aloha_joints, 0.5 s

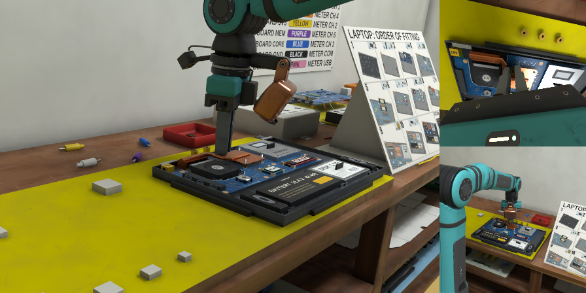R joints 11 0 111 0 69 162, 625 -114 855, 0 -1 -100, 13 -99 0, 11. Camera 317 675 1086, 36 -90 -27, -91 -39 10
[0.197, -0.001, 1.937, -0.006, 1.204, 2.820, 0.10]

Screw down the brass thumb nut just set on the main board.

[0.199, -0.004, 1.939, -0.003, 1.199, 2.845, 0.23]
